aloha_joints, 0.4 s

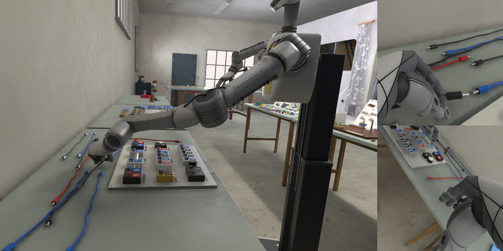R joints 69 135 -92 127 141 -43 -65, 309 -540 301, 0 0 -100, 71 71 0, 104, tips 9 -10 133, 25 112 135, 7 113 135, -11 113 131. L joints 44 38 -46 56 86 -29 17, 798 272 25, 4 -60 -80, -100 -6 -1, 0, tips 18 -43 122, 20 -59 124, 7 -48 69, -11 -45 61. Torso joints 861. Base. Camera 316 1221 400, 13 -97 -20, -99 -15 5
[0.768, 0.659, -0.808, 0.975, 1.496, -0.512, 0.300, 0.00, 0.018, -0.043, 0.122, 0.020, -0.059, 0.124, 0.007, -0.048, 0.069, -0.011, -0.045, 0.061, 1.205, 2.362, -1.597, 2.217, 2.455, -0.757, -1.128, 1.00, 0.009, -0.010, 0.133, 0.025, 0.112, 0.135, 0.007, 0.113, 0.135, -0.011, 0.113, 0.131, 0.861, 0.000, 0.000, 0.000]

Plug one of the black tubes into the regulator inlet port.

[0.706, 0.881, -0.824, 1.343, 1.510, -0.691, 0.137, 0.00, 0.021, -0.069, 0.109, 0.025, -0.034, 0.107, 0.007, -0.048, 0.068, -0.011, -0.045, 0.061, 1.205, 2.362, -1.597, 2.217, 2.454, -0.758, -1.127, 1.00, 0.009, -0.010, 0.133, 0.025, 0.112, 0.135, 0.007, 0.113, 0.135, -0.011, 0.113, 0.131, 0.861, 0.000, 0.000, 0.000]
